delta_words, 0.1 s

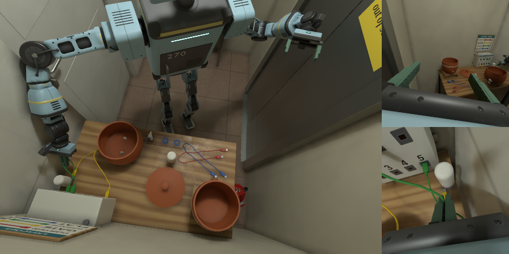R -552 997 180, -9 79 -61, -99 1 16, 2. L 526 619 601, -40 7 -91, -89 19 41, 110. Base. Camera 1103, 7 93 37, 100 -7 0

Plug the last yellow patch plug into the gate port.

R right 19 away 3 tipaway 3 ccw 1 close 2 L right 0 B500500500
